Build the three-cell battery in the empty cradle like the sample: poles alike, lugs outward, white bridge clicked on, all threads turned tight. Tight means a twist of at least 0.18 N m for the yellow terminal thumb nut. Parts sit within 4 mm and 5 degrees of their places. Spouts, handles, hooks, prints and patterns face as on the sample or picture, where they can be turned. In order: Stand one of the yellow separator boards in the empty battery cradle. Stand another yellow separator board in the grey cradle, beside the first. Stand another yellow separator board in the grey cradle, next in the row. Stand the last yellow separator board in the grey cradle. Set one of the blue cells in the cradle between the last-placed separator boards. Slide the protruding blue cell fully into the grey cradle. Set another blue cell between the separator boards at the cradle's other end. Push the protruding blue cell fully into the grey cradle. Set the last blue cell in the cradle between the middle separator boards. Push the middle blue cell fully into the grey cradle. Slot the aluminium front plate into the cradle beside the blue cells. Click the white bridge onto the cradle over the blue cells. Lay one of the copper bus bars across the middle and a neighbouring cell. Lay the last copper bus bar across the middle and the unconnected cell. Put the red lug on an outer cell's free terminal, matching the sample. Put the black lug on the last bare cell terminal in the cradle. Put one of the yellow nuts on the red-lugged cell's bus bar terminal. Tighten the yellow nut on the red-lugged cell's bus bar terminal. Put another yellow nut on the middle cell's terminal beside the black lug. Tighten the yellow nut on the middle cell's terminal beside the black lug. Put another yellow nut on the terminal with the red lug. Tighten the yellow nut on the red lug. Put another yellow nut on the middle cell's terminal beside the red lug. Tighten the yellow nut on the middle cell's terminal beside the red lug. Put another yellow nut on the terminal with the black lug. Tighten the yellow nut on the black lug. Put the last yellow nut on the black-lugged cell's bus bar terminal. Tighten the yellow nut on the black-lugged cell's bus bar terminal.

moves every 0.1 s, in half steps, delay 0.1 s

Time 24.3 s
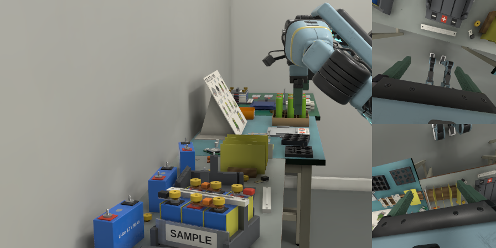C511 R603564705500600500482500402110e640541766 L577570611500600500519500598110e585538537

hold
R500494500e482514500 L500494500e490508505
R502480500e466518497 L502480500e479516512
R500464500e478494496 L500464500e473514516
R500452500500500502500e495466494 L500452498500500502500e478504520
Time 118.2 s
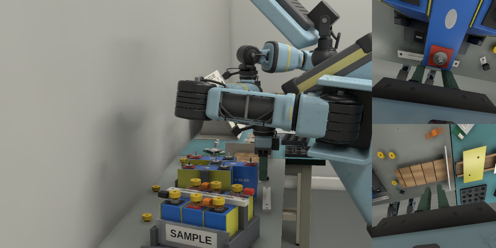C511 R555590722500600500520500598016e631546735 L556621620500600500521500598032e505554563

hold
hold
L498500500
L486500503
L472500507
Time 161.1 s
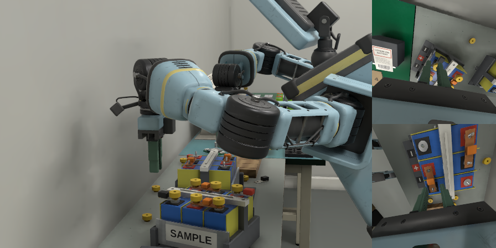C511 R527599637498600500401498515030e568537703 L481590536500600500520500598016e526553475

R475500605502470500500e541518549
R473502605502470500500e540518545
R475504603502472500500e538518539
R475506605502472500500e535520535
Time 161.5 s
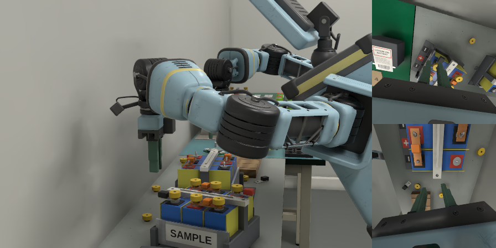C511 R522597658499600501400499494036e577540713 L481590536500600500520500598016e526553475

R475512605502472500500e531520529
R475520603502472500500e528520526
R477530598502472502500e524522522
R477534597502472502500
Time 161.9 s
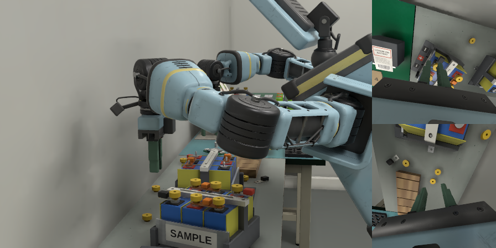C511 R517600681499600502403499474036e584544720 L481590536500600500520500598016e526553475

R477540597502472502500
R475544597502472502500
R475544597502474502500
R476542595502474500500
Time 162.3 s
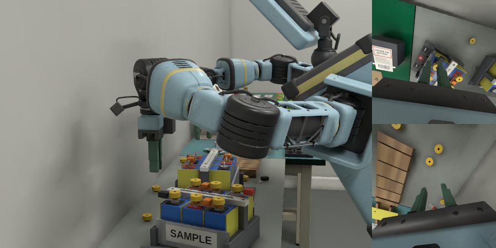C511 R512608701497600502411499455036e587550723 L481590536500600500520500598016e526553475

R476542595502474502500
R477542597502472502500
R477542597502472502500
R474542593502474502500
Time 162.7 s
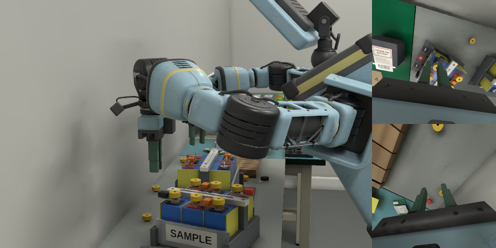C511 R507618722497600503421499438036e586556723 L481590536500600500520500598016e526553475

R476538587502476502500
R479532574502478502500
R485522552502484502500
R491514531502492502500
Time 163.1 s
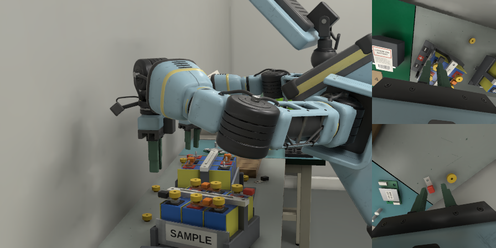C511 R502626741496600503434499425036e579563719 L481590536500600500520500598016e526553475

R493506517502496502500
hold
hold
hold
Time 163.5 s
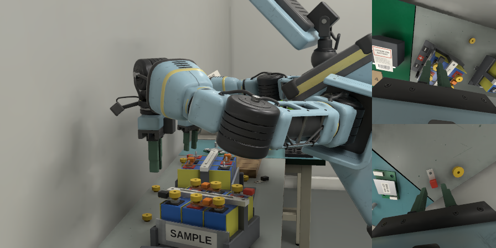C511 R501628745495600503437499422036e576565716 L481590536500600500520500598016e526553475

R500500500
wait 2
R500506500500496498500
R500512500500492498500
R500524498500492500500
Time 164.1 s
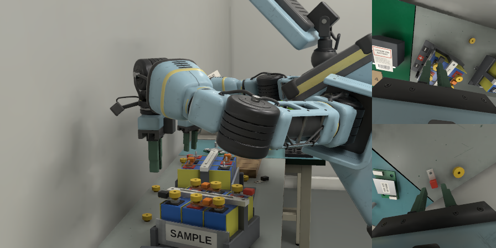C511 R501629745496600503439500421036e576565716 L481590536500600500520500598016e526553475

R500534498500492500500
R500532500
R500524500
R500512500
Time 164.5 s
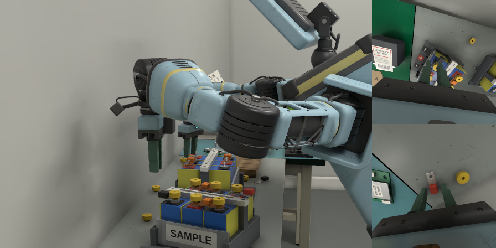C511 R501635745496600503442500418036e575568715 L481590536500600500520500598016e526553475

hold
hold
R500500500500500500464
hold
hold
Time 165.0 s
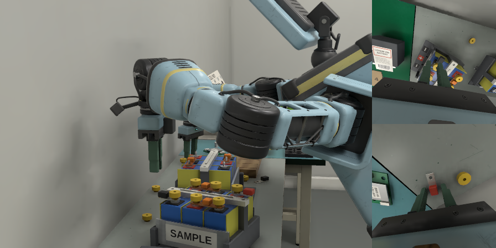C511 R501636745496600503442500419029e574569715 L481590536500600500520500598016e526553475

hold
hold
hold
R500484498
R501468494500502500500
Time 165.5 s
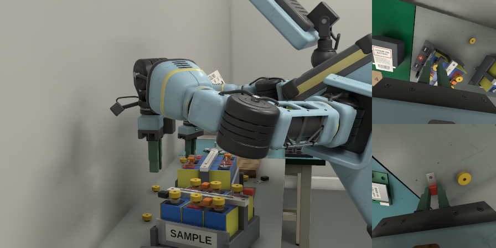C511 R501636745496600503442500419018e574569715 L481590536500600500520500598016e526553475

R502454474500510500500
R503448449500518500500e524460524
R505450425498526498500e526456520
R506456407498532498500
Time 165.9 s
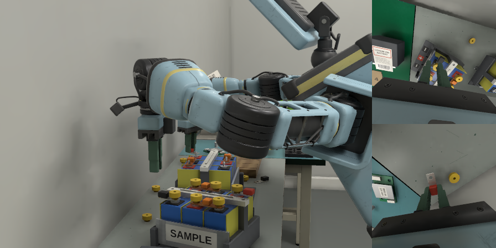C511 R501627740496600504436500423018e578563718 L481590536500600500520500598016e526553475

R505460399500534500500
R505462401500534500500
R505462401498536498500
R505462399498536498500
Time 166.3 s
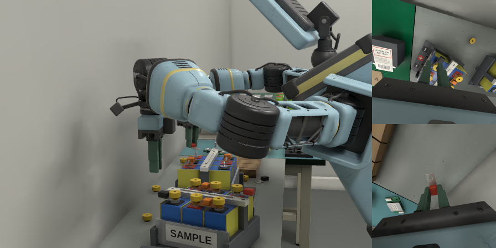C511 R503618719496600505420500440018e582556720 L481590536500600500520500598016e526553475

R505462397500536500500
R505462399500536500500
R505460401498536500500
R505462401498536500500e473468472
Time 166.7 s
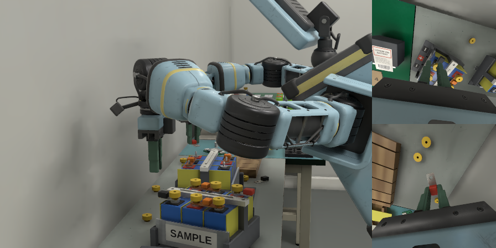C511 R504610698498600505407500463018e579551718 L481590536500600500520500598016e526553475

R505462401500536498500
R505462399500536498500
R505468397500536500500
R505478399500536500500
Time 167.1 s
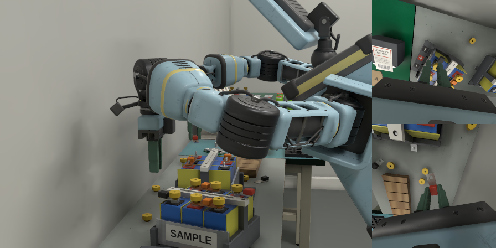C511 R505602676500600505401500489018e573544711 L481590536500600500520500598016e526553475

R506494407500532500500
R503506419500528500500
R503512444498520500500
R503510466498514500500
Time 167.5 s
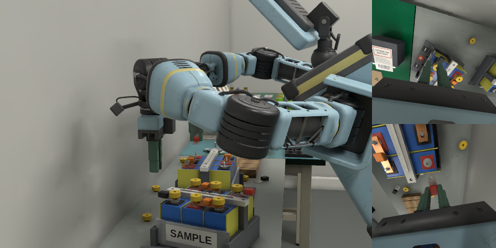C511 R506600656501600506401500513018e566542702 L481590536500600500520500598016e526553475

R501506484
R499504494500502500500
hold
hold
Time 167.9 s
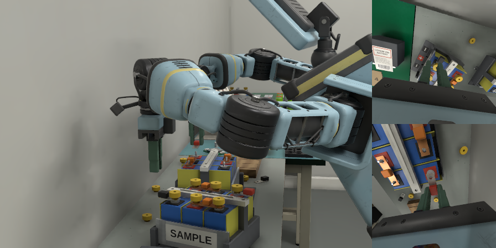C511 R506601651501600505402500519018e564543700 L481590536500600500520500598016e526553475

hold
R500500500500498500500
R498502500500494500500
R498504500500490500500
R498504500500490500500e500496498
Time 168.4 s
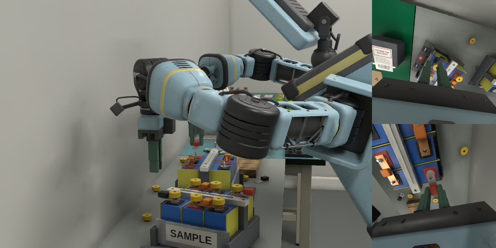C511 R506602651501600505401500516018e564543700 L481590536500600500520500598016e526553475

R500504500500492500500
R500504500500492502500
R498510500500492500500
R498512500
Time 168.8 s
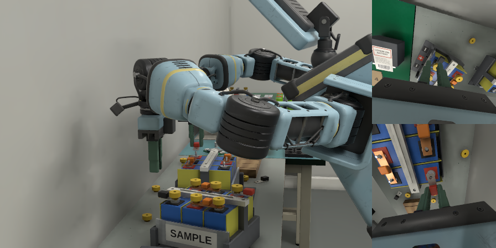C511 R506603651500600505400499510018e564542700 L481590536500600500520500598016e526553475

R500514500494498501500
R500512500488500503500
R500512500480500502500
R500512498474500502500
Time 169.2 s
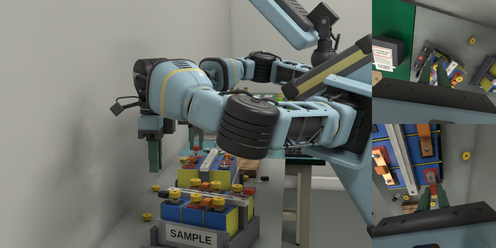C511 R506606651499600499400499509018e565545702 L481590536500600500520500598016e526553475

R500512500472500503500
R500510500474500502500
R502508500480500502500
R500506500486500501500
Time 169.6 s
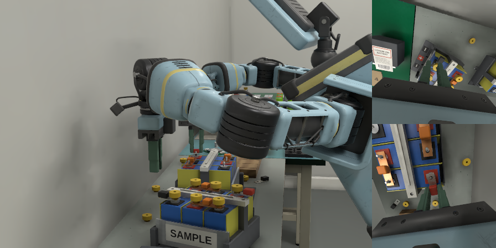C511 R506608651498598480400500509018e569551708 L481590536500600500520500598016e526553475

R500502500
hold
hold
hold
R500500500500500500510
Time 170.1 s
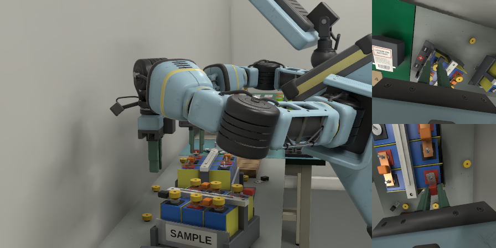C511 R506609651497597476400499509018e570553710 L481590536500600500520500598016e526553475

hold
hold
hold
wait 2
R500486500
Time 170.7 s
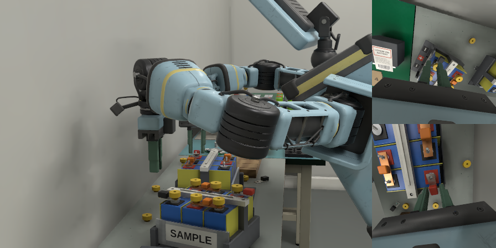C511 R506609651497597476400499509028e570553710 L481590536500600500520500598016e526553475

R500468500
R506448501500492500500
R514442503502484500508
R525458506504474500500
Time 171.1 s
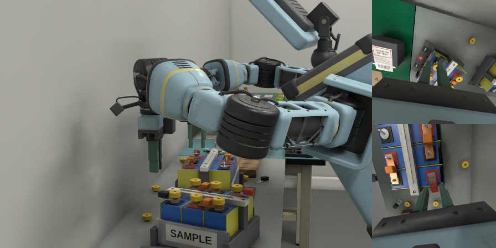C511 R506602651498597476400500506028e570551710 L481590536500600500520500598016e526553475

R533484507504466500500e511486507
R535500509504462500500
R537502511504462500500
R537500509504462502500
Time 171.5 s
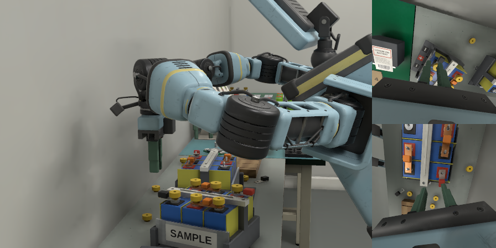C511 R512597653503598479401500483036e573547711 L481590536500600500520500598016e526553475

R535500509504462502500
R535500509504462502500
R535502509504462500500
R535502511504462502500
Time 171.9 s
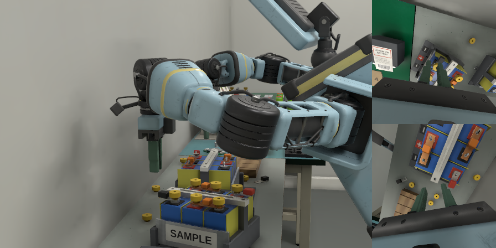C511 R520597655507598484410499456036e575548714 L481590536500600500520500598016e526553475

R535502511502462502500
R535506509502462502500e515500513
R535510509504462502500e515500513
R533516509504462504500e515504513
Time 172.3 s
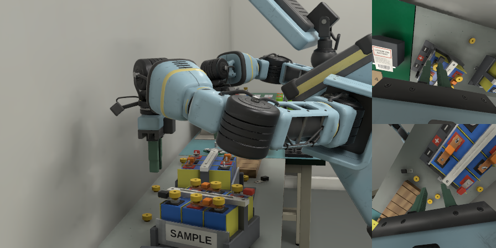C511 R528598657510599488426499433036e578549717 L481590536500600500520500598016e526553475

R533522509502464502500e515508513
R535526509502464502500
R535528509502462504500
R535530509502462504500
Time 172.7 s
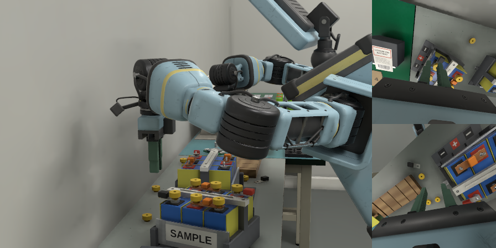C511 R535602659510599494448500415036e582550720 L481590536500600500520500598016e526553475

R533530509502462504500
R533530509500462504500
R533530509500462504500
R533530509500462504500
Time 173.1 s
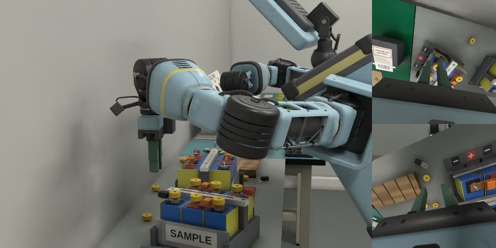C511 R542609661508600498474500403036e586554723 L481590536500600500520500598016e526553475

R533528507500462504500e521508512
R533530507500462504500
R533530507500464504500
R533530507500464504500
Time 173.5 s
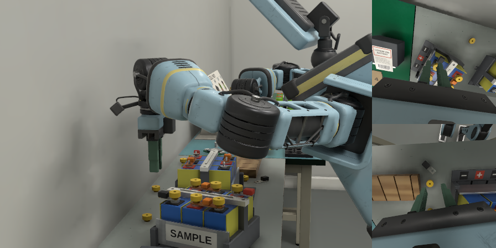C511 R549615663505600500502500400036e591557726 L481590536500600500520500598016e526553475

R533528507498462504500
R533528507498462504500
R533528507498464504500
R531528507498466502500
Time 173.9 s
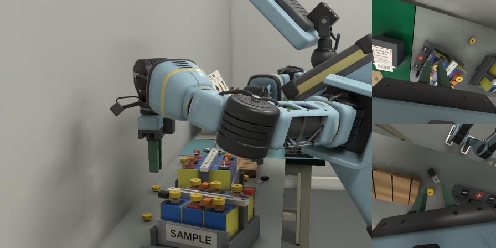C511 R556621664502600501530500405036e597561729 L481590536500600500520500598016e526553475

R527524506498470502500
R518516504500478502500
R510510503500486502500
R504504502
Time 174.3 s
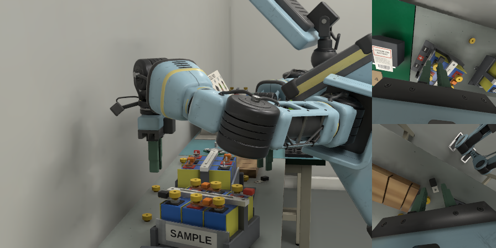C511 R562627666500600500550500413036e602564731 L481590536500600500520500598016e526553475

R502502500500498500500
hold
hold
R500510502e500498500
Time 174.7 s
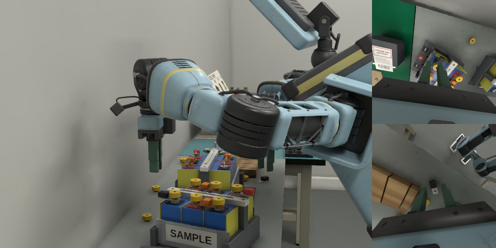C511 R562627666499600500553501415036e603564732 L481590536500600500520500598016e526553475

R498520502
R498530502500502500500
R498536500
R500532502
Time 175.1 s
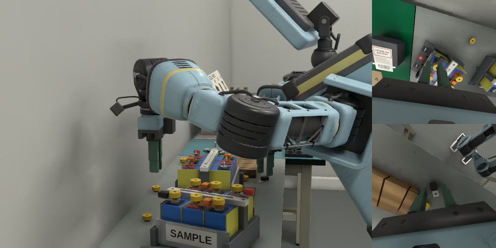C511 R562632666500600500552501415036e603565731 L481590536500600500520500598016e526553475

R500522500
R500510500
hold
R500500500
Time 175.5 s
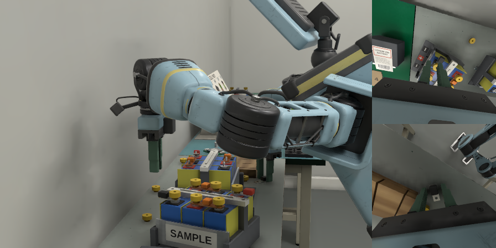C511 R562636666500600501552501415036e603568731 L481590536500600500520500598016e526553475

R500500500500500500465
hold
hold
hold
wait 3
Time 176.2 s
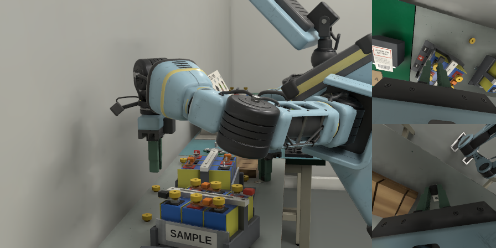C511 R562636666500600501552501415018e603568731 L481590536500600500520500598016e526553475

hold
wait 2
R500484500
R500466500
R500440500
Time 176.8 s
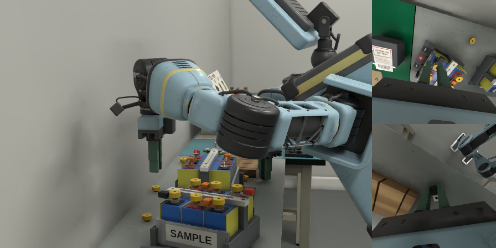C511 R562634666500600500552501415018e603567731 L481590536500600500520500598016e526553475

R500420500e504452504
R498402498500502500500
R495400494500506500500
R488424483500518498500
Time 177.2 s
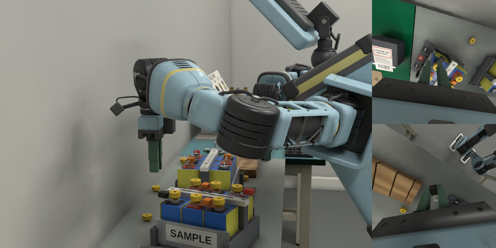C511 R562616666499600500551501414018e604559732 L481590536500600500520500598016e526553475

R479456472500532498500
R477476466500538500500
R477484466500538500500
R477486466500538500500e455478474
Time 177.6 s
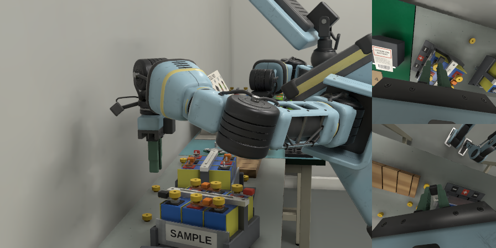C511 R558606660500600500530500405018e597552729 L481590536500600500520500598016e526553475

R477486464500538500500
R477486464500538500500
R477486466500538500500
R477486466500538500500
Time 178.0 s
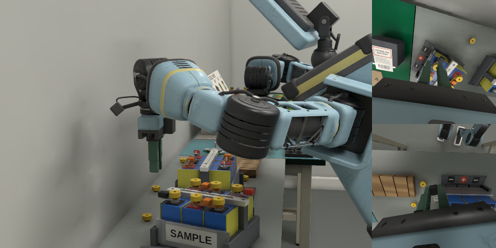C511 R553603652500600501502501400018e587548723 L481590536500600500520500598016e526553475

R477486466498538500500
R477486464498538500500
R477486466500538500500e469478471
R477486466500538500500
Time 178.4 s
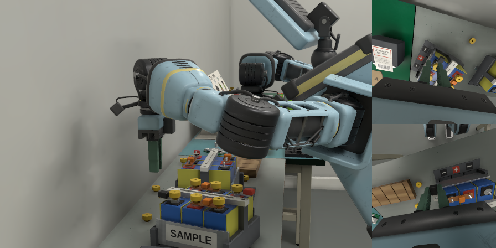C511 R548600645500600500474500403018e580546717 L481590536500600500520500598016e526553475

R477484466500538502500
R479486464500538500500
R479486464500538500500
R477486466500538500500
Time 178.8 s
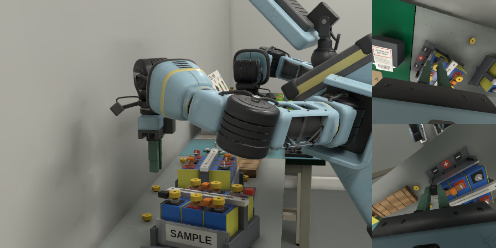C511 R544597637500600500448500415018e573541710 L481590536500600500520500598016e526553475

R477484466500538502500
R477486466500538500500e479476464
R477486464500538500500
R477488464500538500500
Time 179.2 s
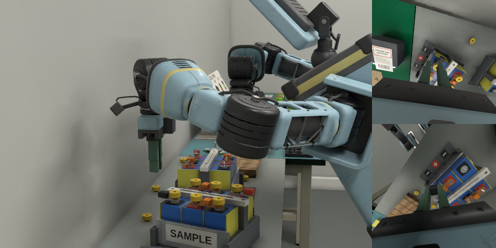C511 R538594630500600500426500433018e568537703 L481590536500600500520500598016e526553475

R477494466500538500500
R477500466500538502500
R477504466500536502500
R477510466500536500500
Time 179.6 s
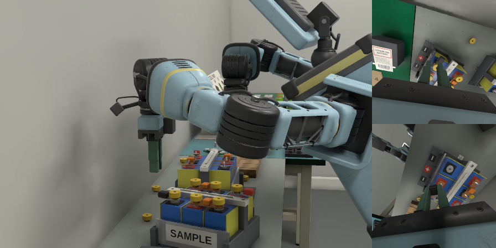C511 R534593622500600500410500457018e563534695 L481590536500600500520500598016e526553475

R477516464498538500500
R479520464500538500500
R479520466500538500500
R477520466500538502500e484496461
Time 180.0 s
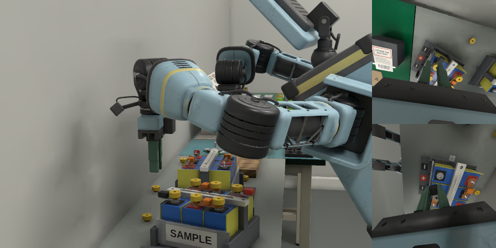C511 R529597614500600500401500483018e559535687 L481590536500600500520500598016e526553475

R477520466500538502500
R479516468500534500500
R481516472500530500500
R486512481500522500500
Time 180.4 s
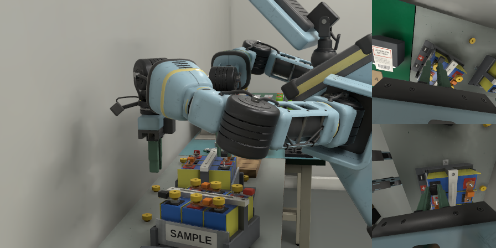C511 R524600607500600500401500510018e555535679 L481590536500600500520500598016e526553475

R493506489500514500500
R497502494
hold
hold
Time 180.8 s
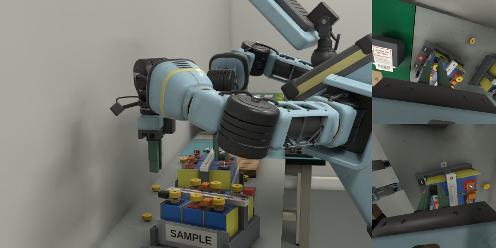C511 R523602605500600501402500519018e554536675 L481590536500600500520500598016e526553475

hold
R500500500e498508504
Re493530507
Re489548509
Re489552507
